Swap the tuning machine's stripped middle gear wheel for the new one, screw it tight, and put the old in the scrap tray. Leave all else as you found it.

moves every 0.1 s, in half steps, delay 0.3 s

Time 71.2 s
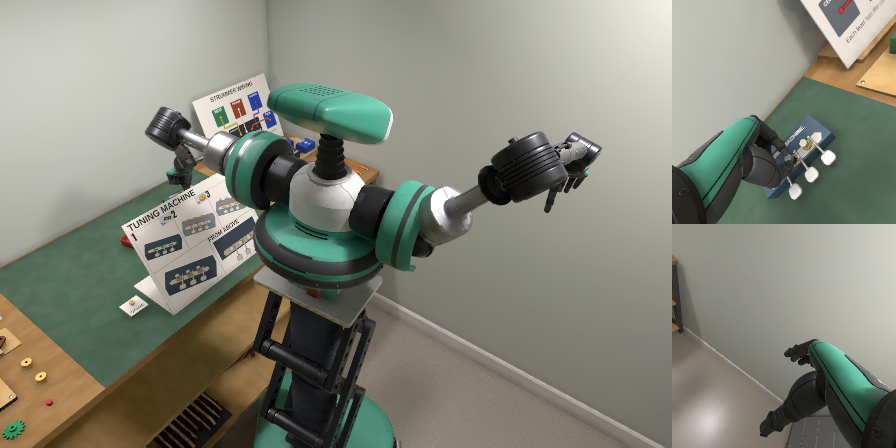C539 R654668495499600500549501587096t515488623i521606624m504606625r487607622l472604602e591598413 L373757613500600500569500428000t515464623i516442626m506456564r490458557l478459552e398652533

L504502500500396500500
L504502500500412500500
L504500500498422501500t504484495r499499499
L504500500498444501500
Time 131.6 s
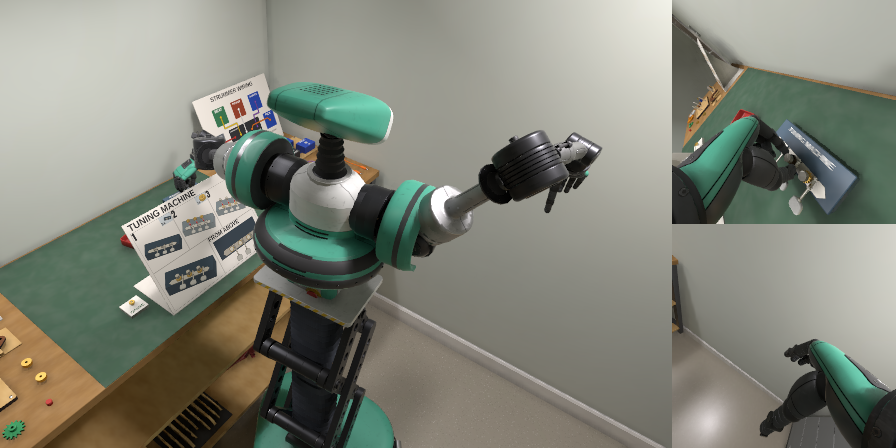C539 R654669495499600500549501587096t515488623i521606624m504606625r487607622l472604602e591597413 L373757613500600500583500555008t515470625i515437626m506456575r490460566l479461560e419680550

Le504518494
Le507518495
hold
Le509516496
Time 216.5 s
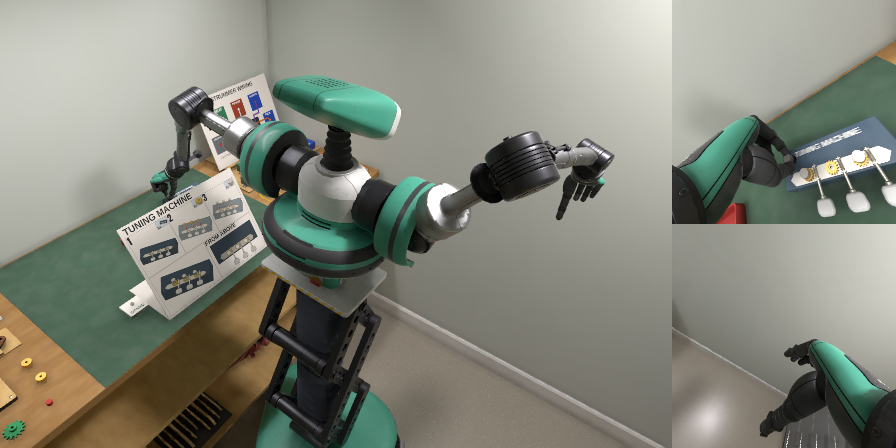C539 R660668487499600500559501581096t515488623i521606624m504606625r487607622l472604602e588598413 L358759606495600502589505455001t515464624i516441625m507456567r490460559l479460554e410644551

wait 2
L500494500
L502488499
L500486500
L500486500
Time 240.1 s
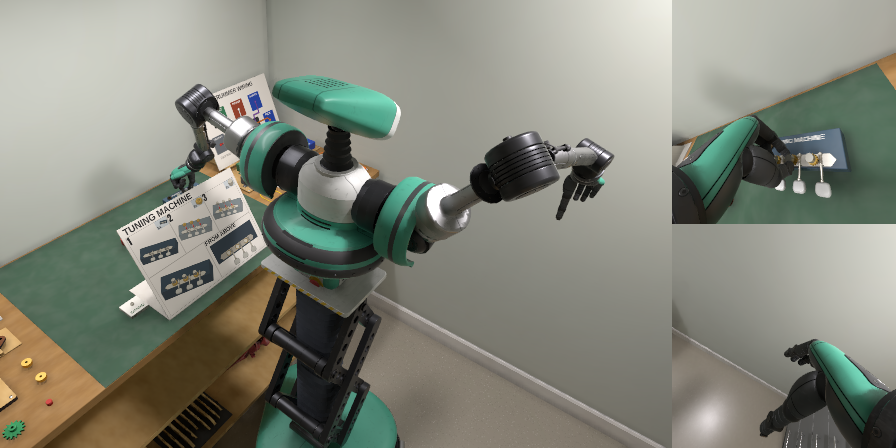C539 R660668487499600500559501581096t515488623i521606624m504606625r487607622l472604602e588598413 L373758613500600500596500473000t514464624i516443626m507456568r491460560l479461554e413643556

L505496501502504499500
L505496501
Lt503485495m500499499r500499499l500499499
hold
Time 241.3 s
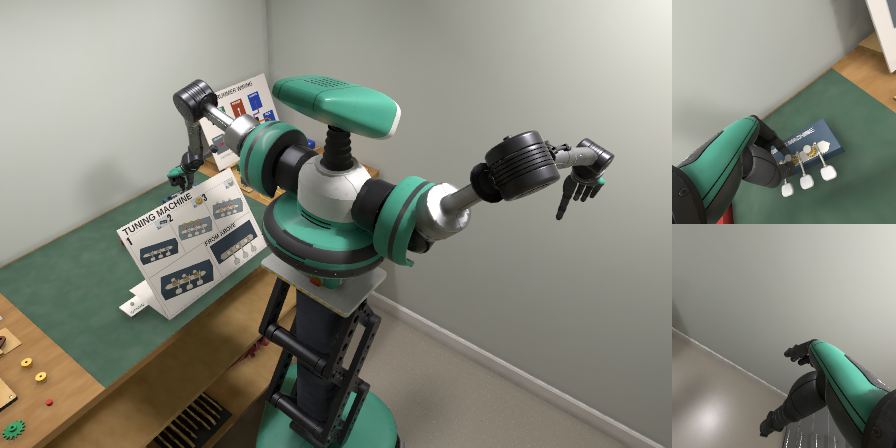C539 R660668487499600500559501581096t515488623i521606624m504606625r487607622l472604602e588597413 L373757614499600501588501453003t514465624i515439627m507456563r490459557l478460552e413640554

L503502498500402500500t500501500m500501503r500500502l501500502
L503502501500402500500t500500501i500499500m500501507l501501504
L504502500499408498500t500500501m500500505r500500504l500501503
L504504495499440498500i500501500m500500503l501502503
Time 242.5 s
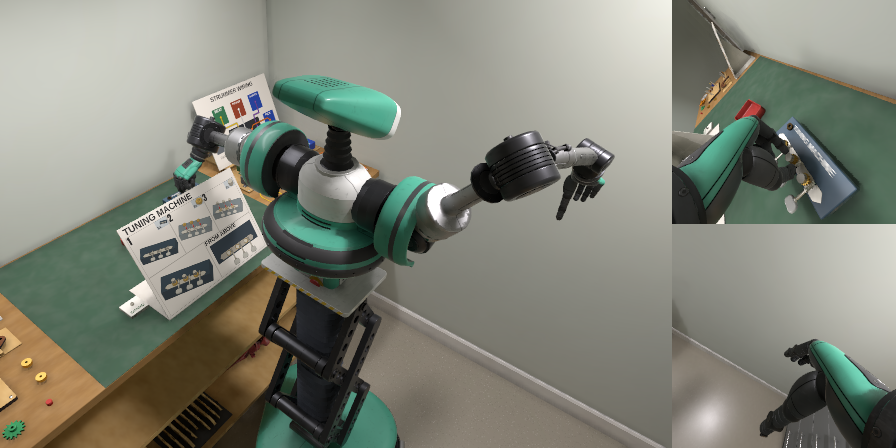C539 R660668487499600500559501581096t515488623i521606624m504606625r487607622l472604602e588597413 L374758613500600500574500567007t515469624i515436626m506457571r490459564l479462559e416669559

L500500500500504500500t500495500i500502499
L500500500500506500500t500497499i501506498
L500500500500506500500t501491497i502512496m500500498r500499498l500500498
L498500501500526500500t501485494i503519493m500500497r500500497
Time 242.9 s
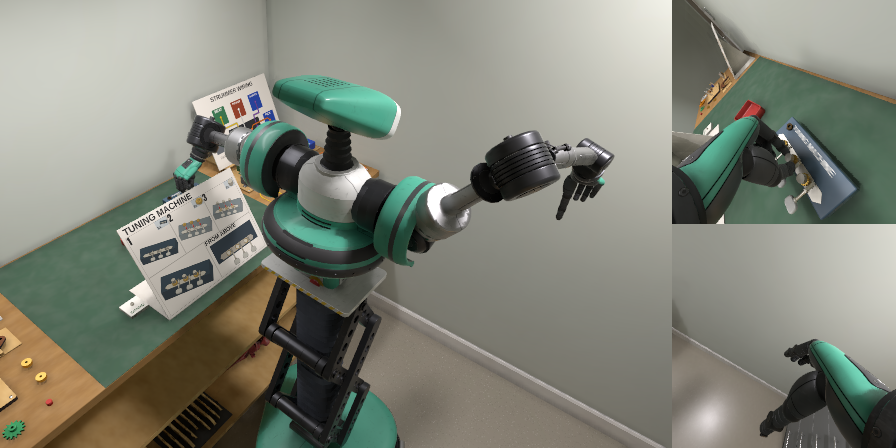C539 R660668487499600500559501581096t515488623i521606624m504606625r487607622l472604602e588597413 L374758613500600500575500566001t515465625i516440627m506456575r490460566l479461560e415668559

L499498503500560500500t502483494i503519493m500500497r500500497l501500497
L498498501500584500500t502484494m500500497r500500497
L498498501499594498500m500500497r500500497l501499498
L498496501499596498500m500500497r500500497l501500498
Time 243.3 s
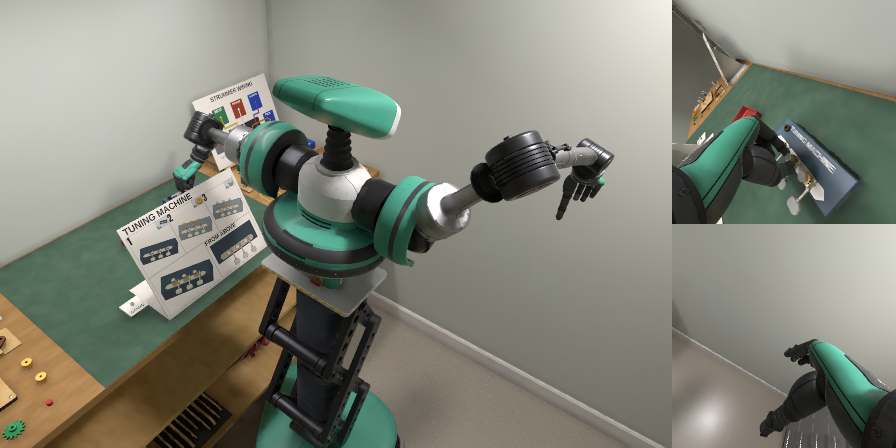C539 R660668487499600500559501581096t515488623i521606624m504606625r487607622l472604602e588597413 L374758613499600500588501548000t514463624i516442626m506456572r490460564l479461557e413661557

L499496503499594498500m500500497r500500497l500500498
L499496503499594498500
L500494504502594499500t503483494m500500497r500499497l500500498
L503496501501574497500e491482480
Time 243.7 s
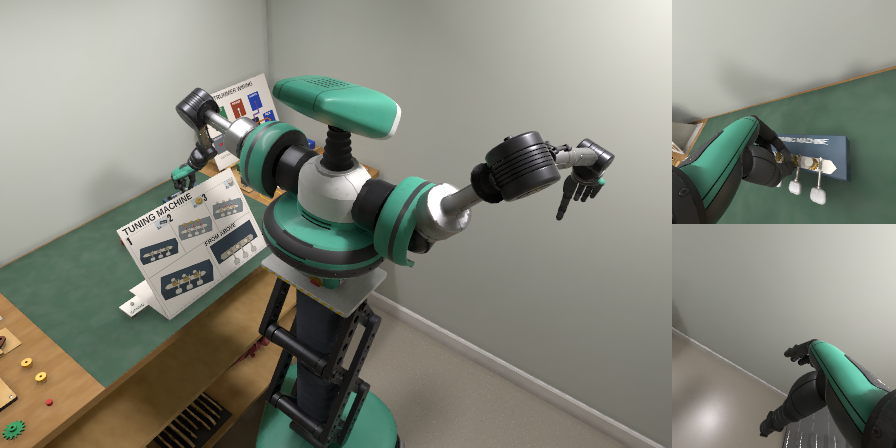C539 R660668487499600500559501581096t515488623i521606624m504606625r487607622l472604602e588597413 L373758613499600500600501490000t515464624i516442626m507456569r491460561l479460555e413648556

L504496500501538497500m500500497l500499498
Lm500500497r499499499
hold
hold
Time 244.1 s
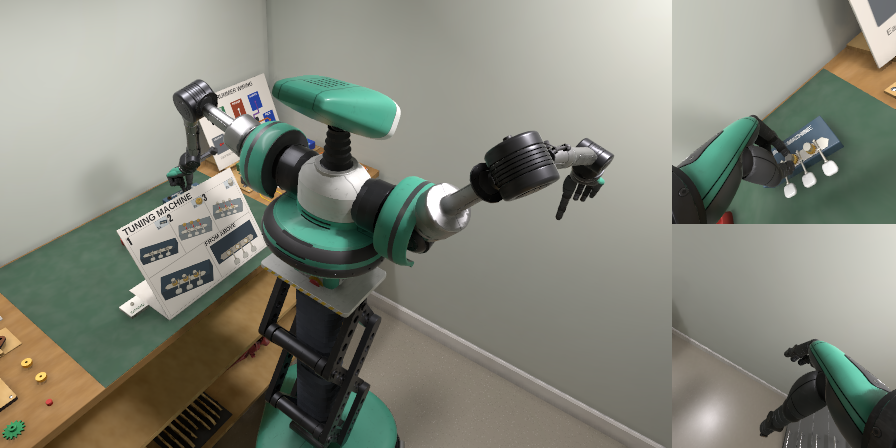C539 R660668487499600500559501581096t515488623i521606624m504606625r487607622l472604602e588597413 L373758613500600499578500437000t515464624i516442626m507456566r491459558l479460553e413640554

L505498501500494500500t501492497i502509497
L505498501500486500500t500501500i500501500m500500501
L504496502501454502500i500499500r501500500
L502498503501422502500t500501500
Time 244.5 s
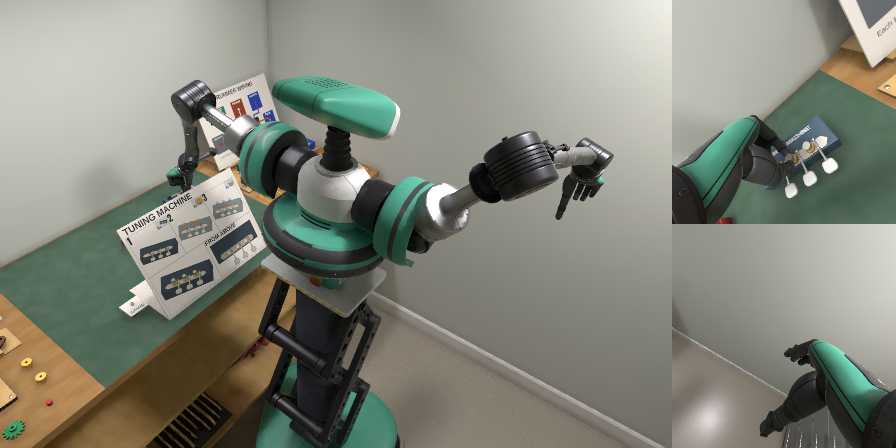C539 R660668488499600500559501581096t515488623i521606624m504606625r487607622l472604602e588598413 L373757613500600500577500436000t515464624i516442626m507456563r490459557l478459552e412640553

L503502501500406500500t501501500i500498500
L503504498499402498500t501502500i500497500
L503504498499402498500t501504499i499496499m500500502r500502502l500501503
L503504498498402501500t500503500m500500504r499501506
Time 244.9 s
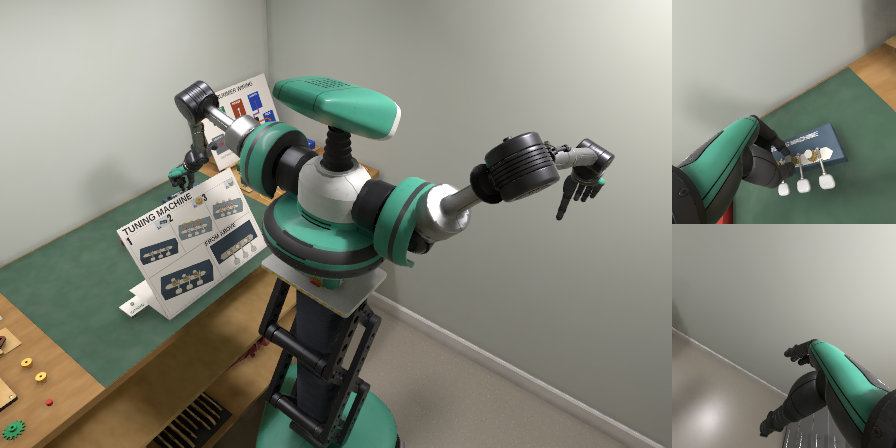C539 R660668487499600500559501581096t515488623i521606624m504606625r487607622l472604602e588598413 L373757614499600501595501469003t515466625i516440626m507456564r491459557l479459552e413642555

L505504497498400501500t500501500i500499500m500501504
L505502497499408498500m500500503r500500503l500501504
L506504494499440498500i500501500m500502504r500500502
Lm500502504r500500502l501500504
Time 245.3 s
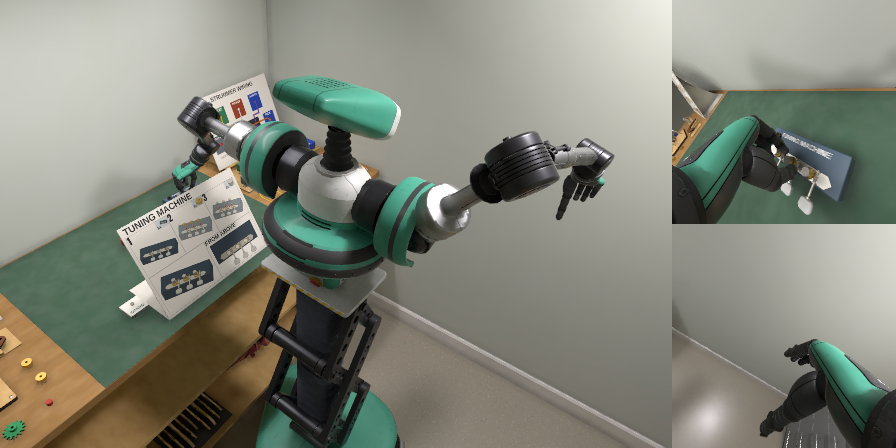C539 R660668487499600500559501581096t515488623i521606624m504606625r487607622l472604602e588598413 L373757614499600501593501537008t515470624i515436625m507456567r490460561l478460554e413654557

Lm499501503r500500502l501500502
Lm499500502r500500502
Ll500500501
Lm500499501
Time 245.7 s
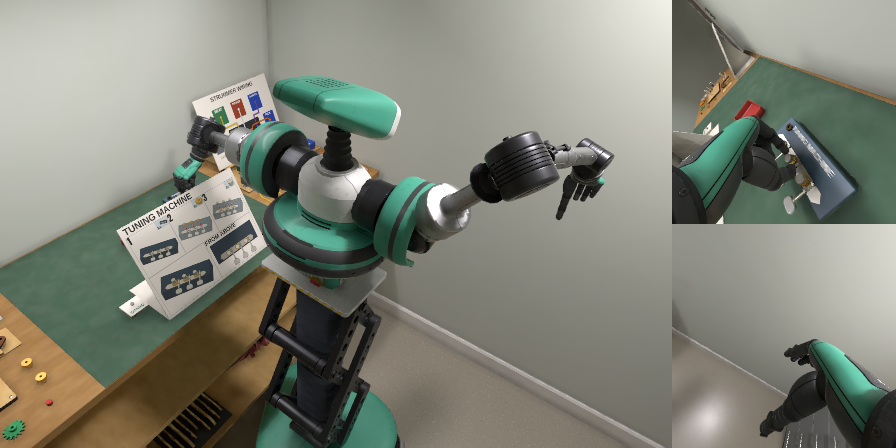C539 R660668488499600500559501581096t515488623i521606624m504606625r487607622l472604602e588598413 L374758613500600500574500567007t515469624i515437626m507458572r490460564l479461559e416669559

Lt499495500i500505500m500498502
hold
L502498499500502500500t500495500i501506500
L502498499500504500500t500495500i500501500
L502500499500506500500t500499500i500503499
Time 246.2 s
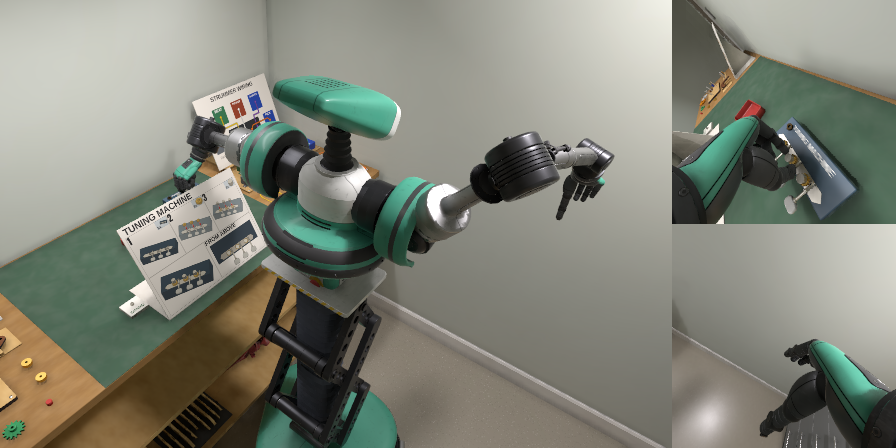C539 R660668487499600500559501581096t515488623i521606624m504606625r487607622l472604602e588598413 L374758613500600500574500567004t515467624i515439626m506457574r490460566l479461560e416669559

L500500500499506498500t501494498i502510497m500500499r500500499l500500499
L498500501500526500500t501488495i503516494m500500497r500500497l501500497
L499498503500560500500t501483494i503519493
L498498501500584500500t502484494m500500497r500500497l501499497
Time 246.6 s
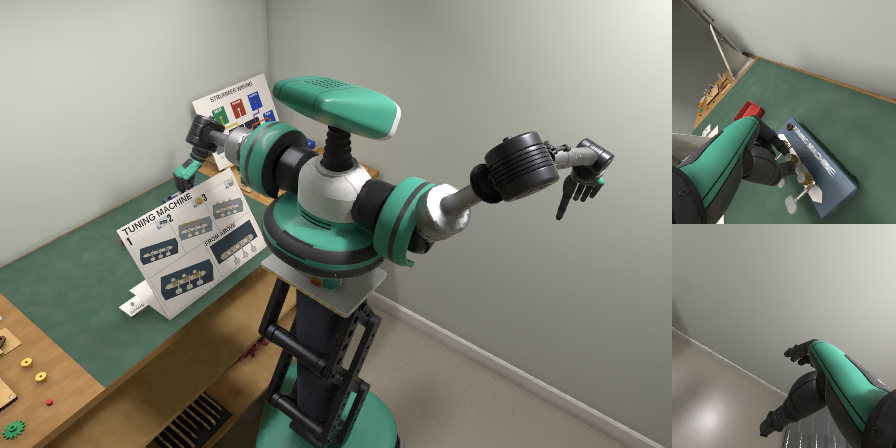C539 R660668487499600500559501581096t515488623i521606624m504606625r487607622l472604602e588598413 L374758613500600500576500565001t515464625i515440626m506456575r490460566l479461560e415668558

L498496501499594498500m500500497r500500497l501500497
L500496500499596498500t504484494m500500497r500500497l500500498
L501496502499594498500i503517493m500500497r500500497l500500498
L499496503501594497500
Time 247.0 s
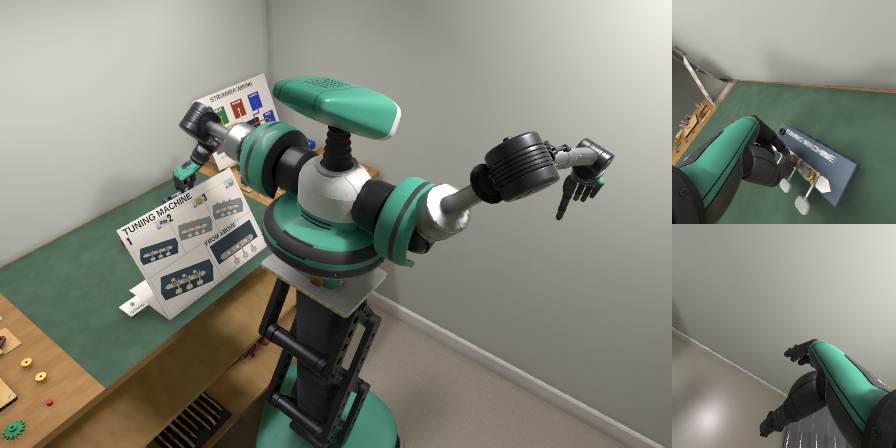C539 R660668487499600500559501581096t515488623i521606624m504606625r487607622l472604602e588598413 L373758613499600500597501525000t513463624i516442626m506456571r490460562l479461556e413651557

L500496504501594497500m500500497r500499497l500499498
L503496501501574497500e489484481
L504496500501536497500t504483494m500500497l500499498
L504496500502510499500t504484494m500500497r499499499
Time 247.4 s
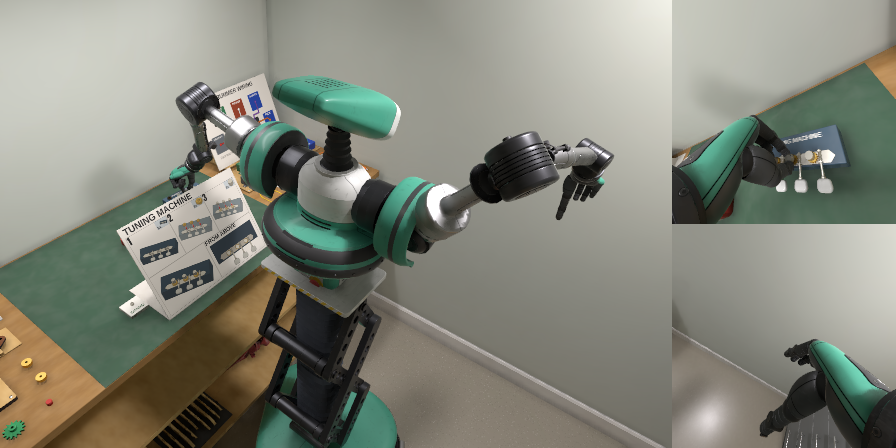C539 R660668487499600500559501581096t515488623i521606624m504606625r487607622l472604602e588598413 L373758613499600499594501465000t514464624i516443625m506456568r491460559l479461554e414642556

L505496501
hold
Lm500500499r500498499l500499499
L505496501500496500500t501492497i501509497r500499500l500499500
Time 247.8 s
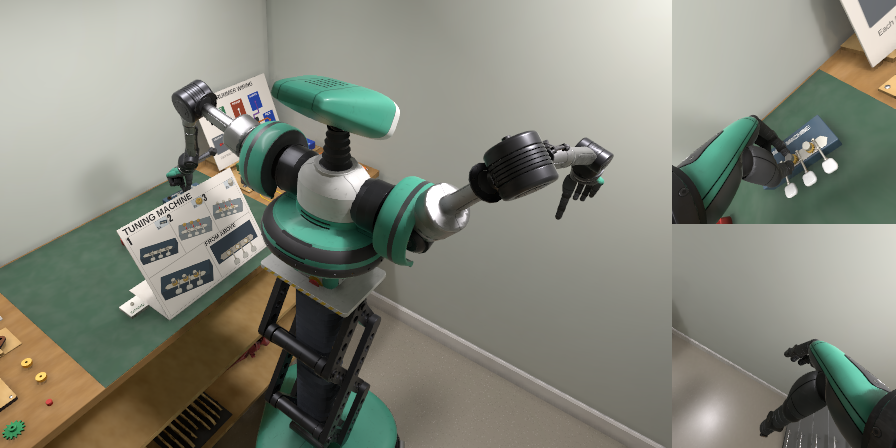C539 R660668487499600500559501581096t515488623i521606624m504606625r487607622l472604602e588598413 L373758613500600500577500436000t515463624i516442626m506455565r490459557l479459552e412640554

L505496501500492500500t500501500i500501500m500500501r500501500l500501500
L504496502502472499500i500499500m500500501l500501501
L502498503503438501500t501502500
L503500501501412502500t501502500i500499499
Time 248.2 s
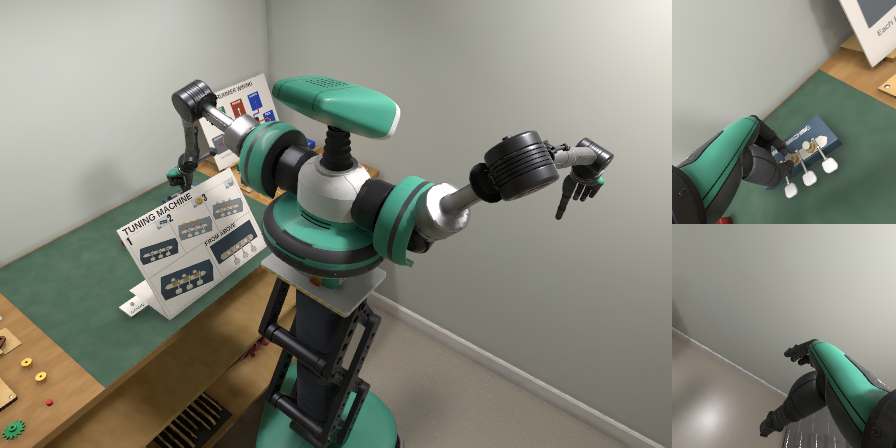C539 R660668487499600500559501581096t515488623i521606624m504606625r487607622l472604602e588598413 L373758613500600500577500436000t515463624i516441626m506455563r490457556l478458551e412640554

L503502498498402501500t501502500i500497500
L503504498497402499500t500502500i499496500
L503504498499402498500i499498500m500500501r500500501
L503504498500400500500t500501500m500499503r500502503l501501504
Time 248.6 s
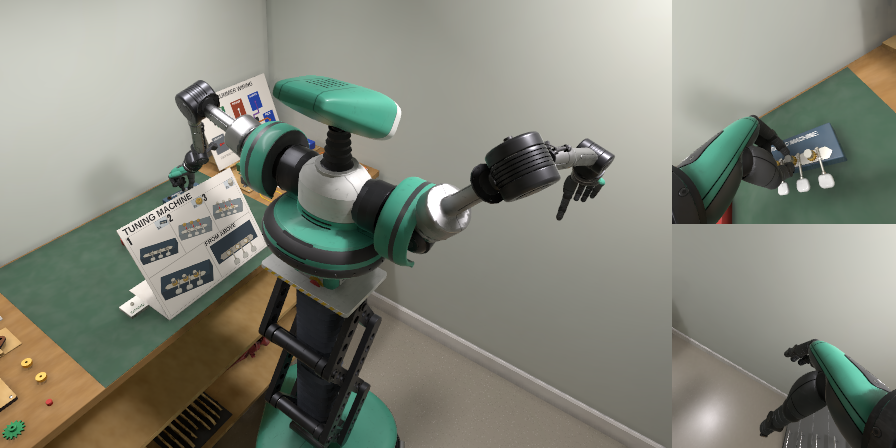C539 R661669487499600500559501581096t515488623i521606624m504606625r487607622l472604602e588598413 L373757614499600501597501477004t515466624i516439625m506455564r490459556l478459552e413645556

L504502500500402500500t500501500m500501507r500501506l501501503
L505502497497422499500r500500504l501502503
L506504494497460499500m500500503r500500503l500500504
Lm500500502r500500502
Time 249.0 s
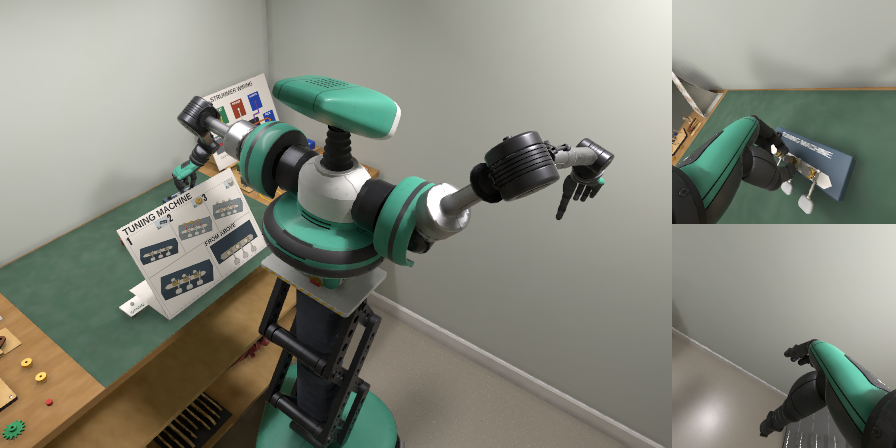C539 R660668487499600500559501581096t515488623i521606624m504606625r487607622l472604602e588598413 L373757614499600501589500546007t515468624i515436626m506455566r490460559l478460554e414662558

Lm500500502r500500502l500499503
Lr500500502
Lm500500502r500500502l501500501
Lt500498500i500504500
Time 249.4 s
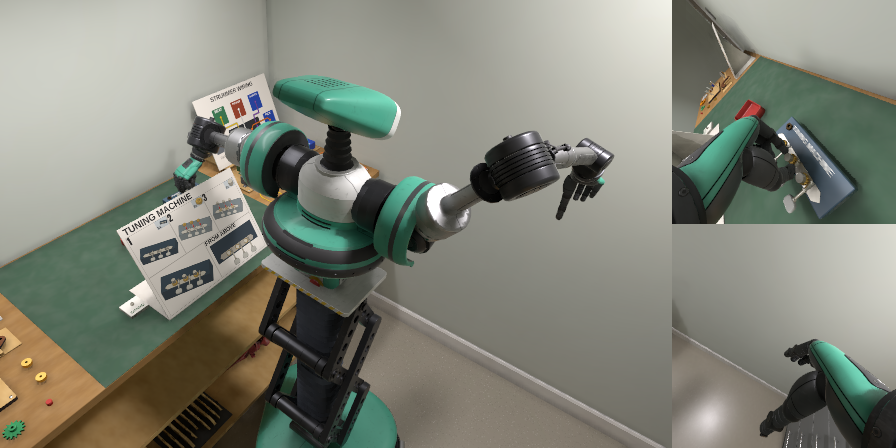C539 R660668488499600500559501581096t515488623i521606624m504606625r487607622l472604602e588598413 L374758613499600500574500567007t515469624i515436626m507456572r490460563l478461558e416669559

L500500500t501496500i501506500
L499500498500502500500i501506500
Lt500496500i500501499
L500498500500504500500t500497500i500500499
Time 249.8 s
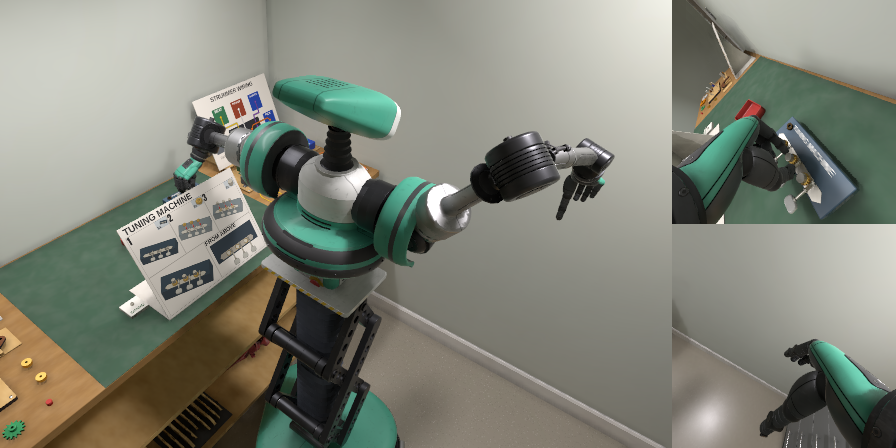C539 R660668487499600500559501581096t515488623i521606624m504606625r487607622l472604602e588598413 L374758613500600500574500567006t515468624i515437626m507456574r490460565l479461559e416669559

L501498502499506498500t500496499i501507498
L500498500500512500500t501492497i502514497m500500497r500499498l500500498
L498498501500542500500t501487495i503518494r500500497
L498498501502576499500t501486494i503518493m500500497r500500497l501500497
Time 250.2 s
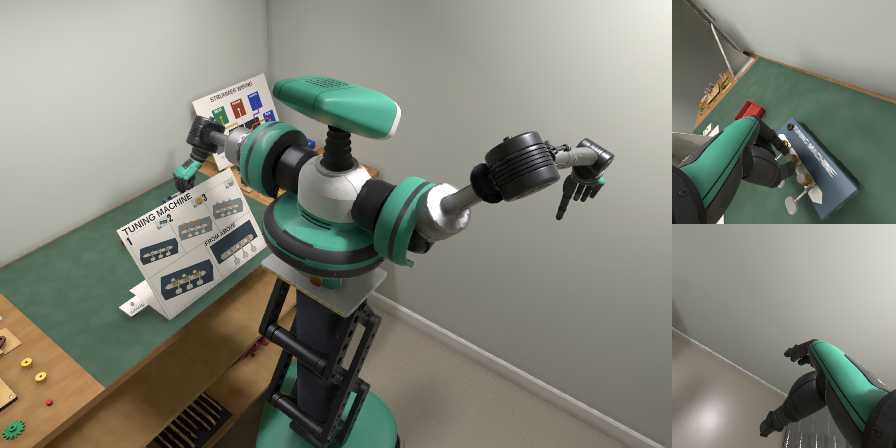C539 R660668487499600500559501581096t515488623i521606624m504606625r487607622l472604602e588598413 L374758613499600500575500566002t515465624i516440625m507456574r490460565l479461559e415668559

L498498501499592498500t502485495i503518493m500500497r500500497
L501498502499594498500m500500497r500500497l501500498
L501496502499594498500t503485495i503516494m500500497r500500497l500500498
L501496502501594497500m500500497r500500497l500500498
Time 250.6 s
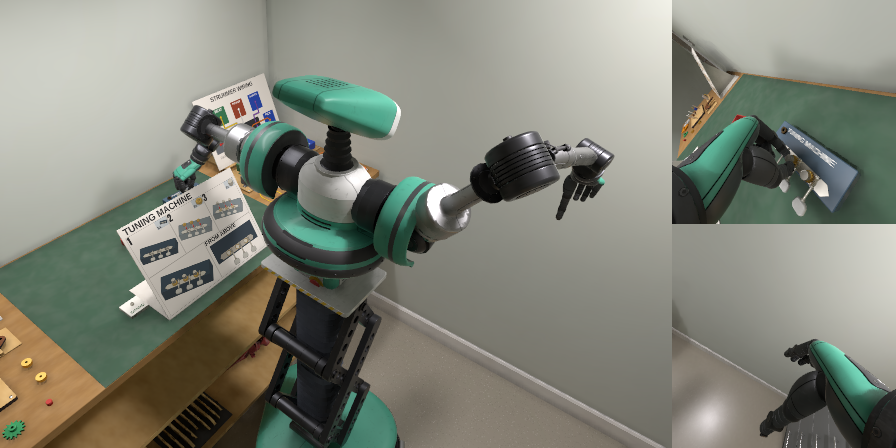C539 R660668487499600500559501581096t515488623i521606624m504606625r487607622l472604602e588598413 L373758613499600500591501541000t514464624i516443626m507456571r490460563l479460557e413658557

L501496502501594497500
L504496502501588497500m500500497r500499498l500499498e492476482
L504496500499556498500
L504498500500522500500t504485494m500500497l500499498
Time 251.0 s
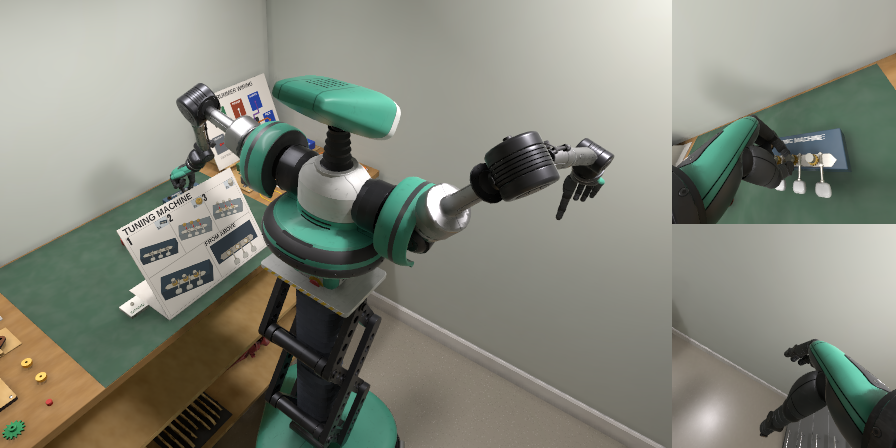C539 R660668487499600500559501581096t515488623i521606624m504606625r487607622l472604602e588598413 L373758613499600500594500465000t514464624i516443626m507456567r490460559l479460554e414641556

L504498500502504499500t504486495i503518493m500499498r499499499
hold
hold
L505498501500494500500t502489496i501514494r500499499l500499499
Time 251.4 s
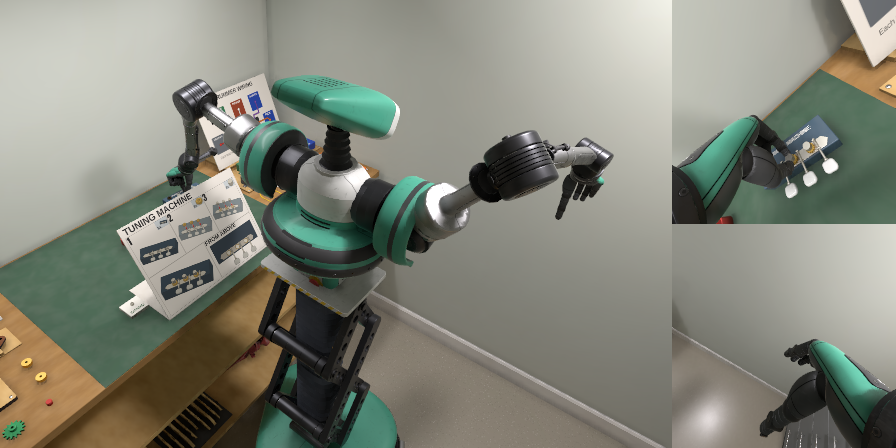C539 R660668487499600500559501581096t515488623i521606624m504606625r487607622l472604602e588597413 L373758613499600499576500436000t515463624i516442626m507456564r490459557l478459552e413640554

L505498501500486500500t501496499i500506498r500499500l500499500
L505496504503456501500t500501500i500499500r500501500l500501500
L504496502503426501500i501499500r500501501l500501501
L504500500500408500500t501501500i500498500
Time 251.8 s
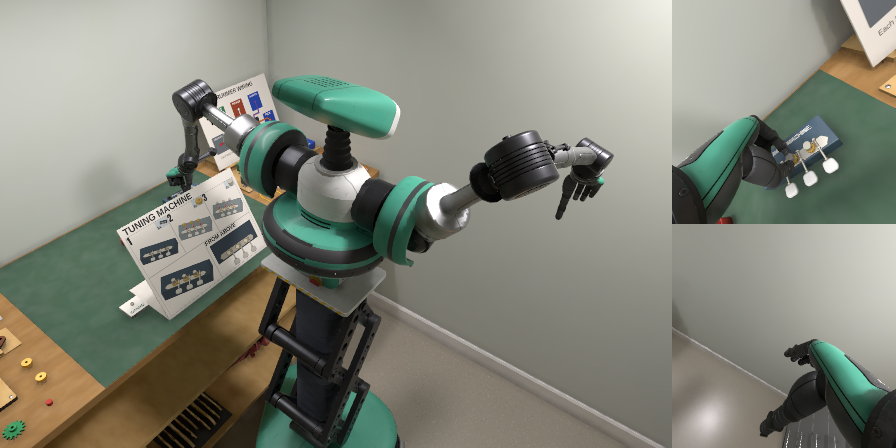C539 R660668488499600500559501581096t515488623i521606624m504606625r487607622l472604602e588597413 L372758613500600500577500436000t515463624i517442626m507455563r490459556l478459551e413640554

L504502500498402501500t501501500i500498500
L503504501500402500500t501503500i500497500
L502504499499402498500
L503502498499402498500t500501500i499498500m500501503r500500502l501500501
